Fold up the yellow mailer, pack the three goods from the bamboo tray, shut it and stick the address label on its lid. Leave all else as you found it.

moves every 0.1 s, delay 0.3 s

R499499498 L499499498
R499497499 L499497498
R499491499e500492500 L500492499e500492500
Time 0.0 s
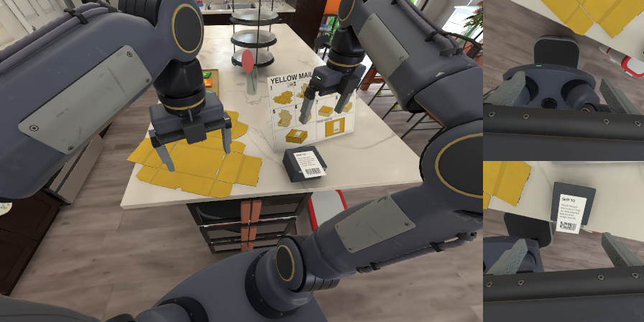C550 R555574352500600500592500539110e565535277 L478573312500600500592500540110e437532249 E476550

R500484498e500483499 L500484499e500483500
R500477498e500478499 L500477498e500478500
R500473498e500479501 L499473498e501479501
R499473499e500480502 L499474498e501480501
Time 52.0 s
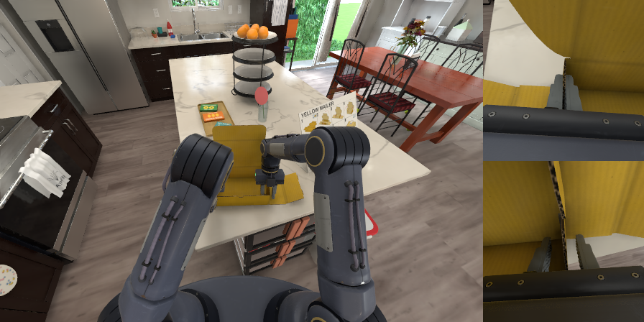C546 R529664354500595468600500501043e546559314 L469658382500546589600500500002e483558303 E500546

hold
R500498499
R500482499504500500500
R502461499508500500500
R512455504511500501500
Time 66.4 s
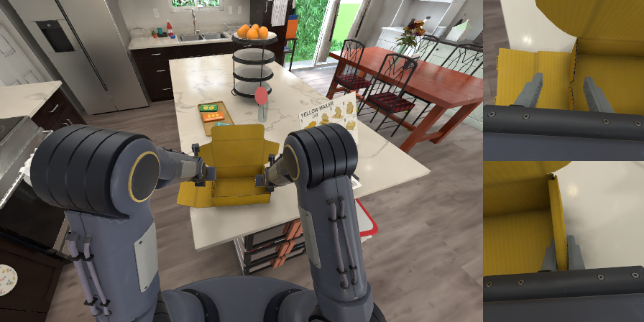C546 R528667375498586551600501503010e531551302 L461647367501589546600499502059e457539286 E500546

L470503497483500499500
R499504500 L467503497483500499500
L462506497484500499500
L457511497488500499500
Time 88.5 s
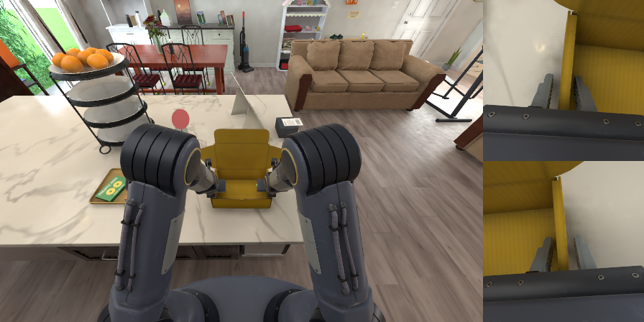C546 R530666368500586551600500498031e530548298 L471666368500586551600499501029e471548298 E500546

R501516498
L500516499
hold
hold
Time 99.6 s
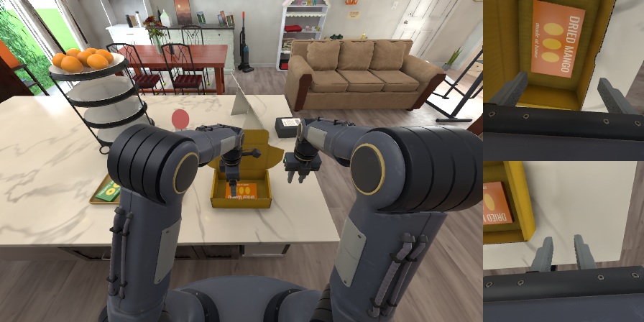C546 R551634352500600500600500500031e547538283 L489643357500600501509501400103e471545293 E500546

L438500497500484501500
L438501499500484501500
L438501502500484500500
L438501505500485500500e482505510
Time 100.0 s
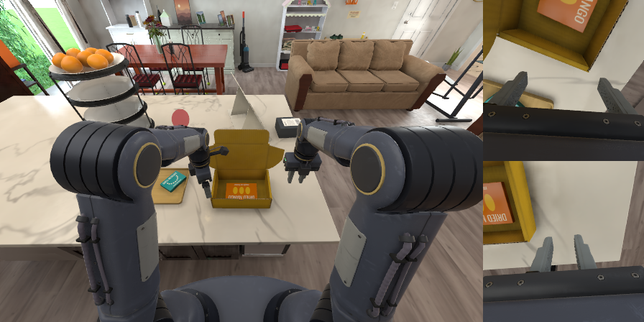C546 R551634352500600500600500500031e547538283 L460643355500600500534500406103e457541290 E500546

L437500507500485500500
L438501508500484501500
L440501508500484501500
L438501508500484500500
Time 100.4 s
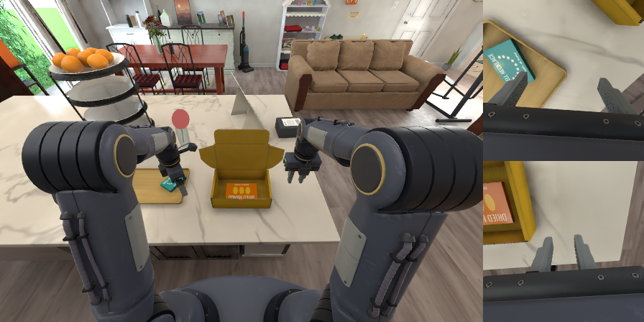C546 R551634352500600500600500500031e548538283 L433644358501600500555500416103e448543293 E500546

L438501508500485500500e481516521
L439501508500485501500e481519522
L440501508500485501500e477522521
L439501508501484500500e473525521
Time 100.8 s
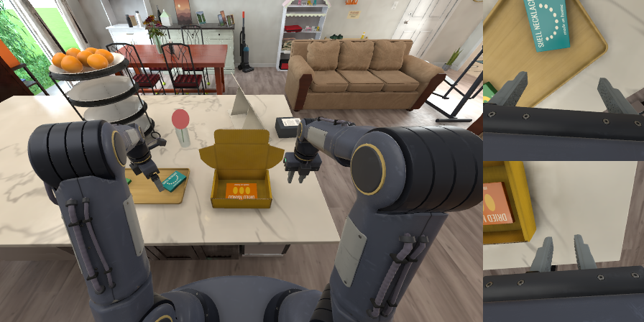C546 R551634352500600500600500500031e548538283 L410645361501600500571499430103e441546299 E500546

L439501508501485500500e471529520
L438501508500485501500e468534520
L439501508500485501500e464538518
L438500508501484500500e459545515
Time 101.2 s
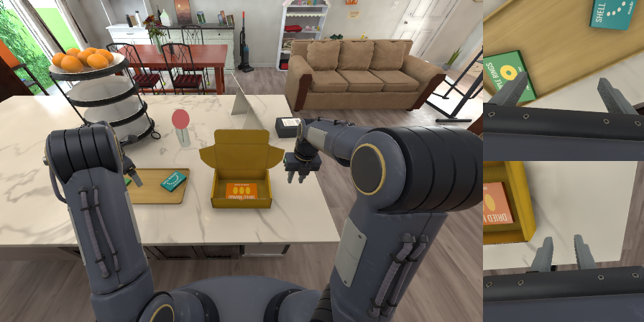C546 R551634352500600500600500500031e548538283 L384645365501600500585499448103e431556308 E500546

L452500506501487500500e465540509
L477500502
L496498501
R502500499
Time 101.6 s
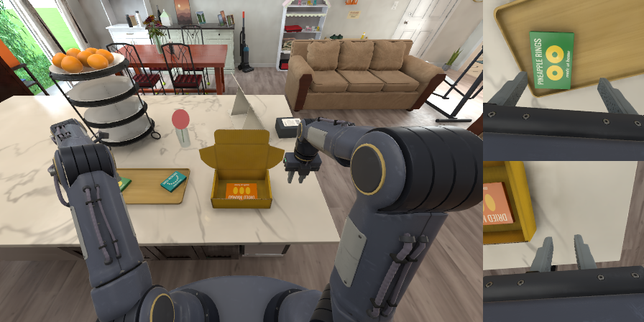C546 R551634352500600500600500500031e548538283 L358646369501600500595499468103e416572315 E500546

hold
L501507499500500501494
L501520499
L502530499500500500500
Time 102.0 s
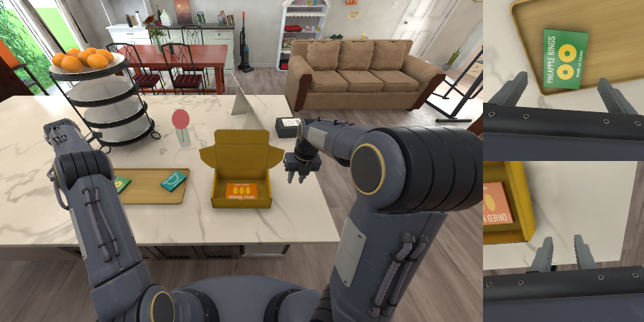C546 R551634352500600500600500500031e548538283 L355646369500600500596500470103e411577316 E500546

L501533498
L501531498
L501527499
L502522499
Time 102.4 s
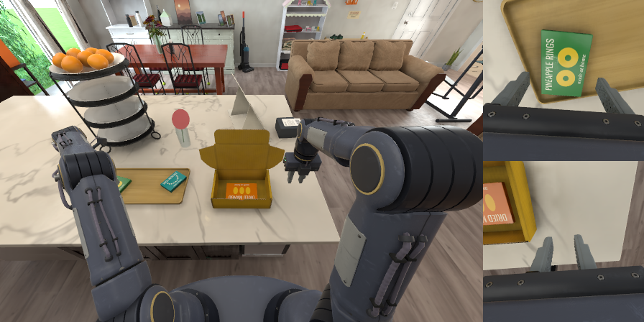C546 R551634352500600500600500500031e548538283 L355656369500600500596500470097e412579317 E500546

L501518499
L501511499
L501504499
hold
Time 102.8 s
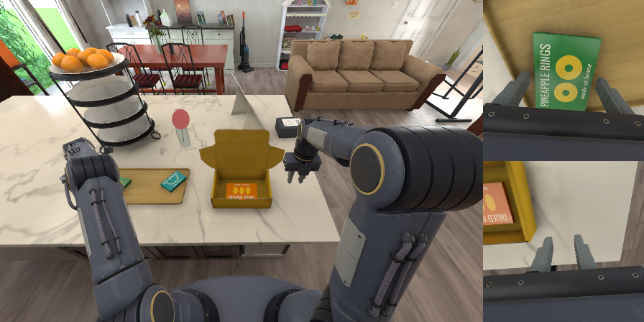C546 R551634352500600500600500500031e548538283 L355668369500600500596500470097e410584319 E500546

hold
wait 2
L502498499
hold
L502498499
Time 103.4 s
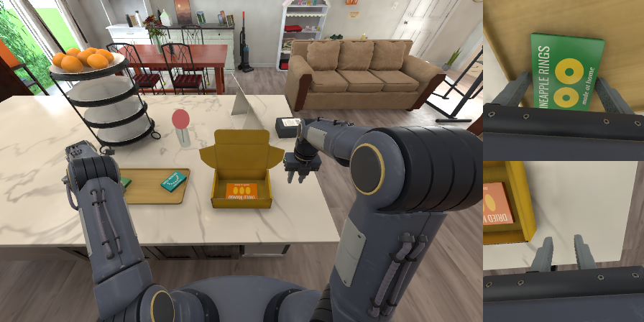C546 R551634352500600500600500500031e548538283 L355669369500600500596500470097e410585320 E500546

hold
hold
L501499499500500500479
hold
hold
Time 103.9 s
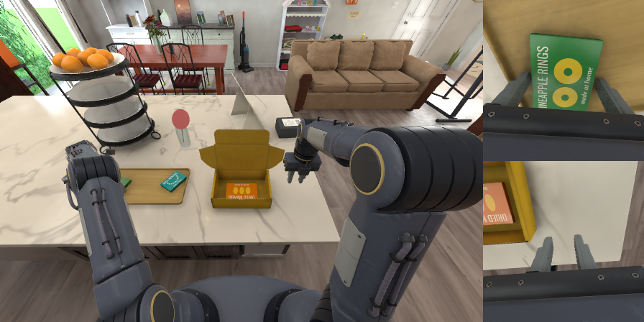C546 R551634352500600500600500500031e548538283 L355669369500600500596500470097e411585319 E500546

hold
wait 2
L501494498
L501471498
L504448499501500500490
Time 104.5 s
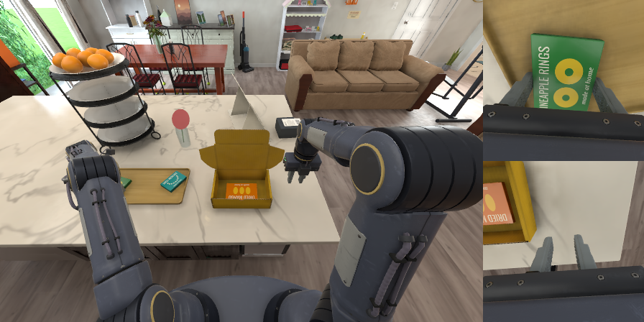C546 R551634352500600500600500500031e548538283 L355669369500600500596500470084e411585320 E500546

L516440497501499500500e517468491
L532449494500498500500
L548470492499497500500
L560486491499497500500
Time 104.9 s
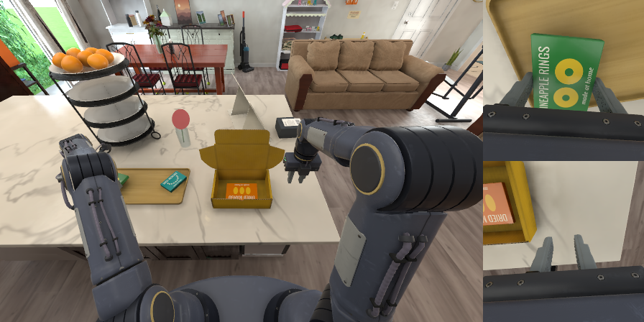C546 R551634352500600500600500500031e548538283 L356659369500600500596500470083e412579317 E500546

L566496490499497500500
L565498489500496500500
L565498489500496500500e538476484
L565498489500497500500e537480484
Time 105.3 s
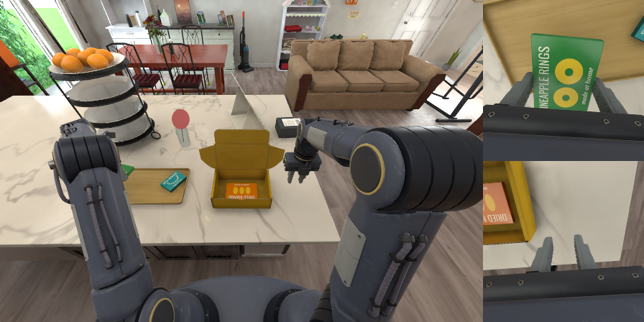C546 R551634352500600500600500500031e548538283 L378644366500600500597500475083e430558310 E500546

L566498490499497500500e534483484
L565498490499496499500e532485483
L565498490500496499500e532488483
L564499489500496500500
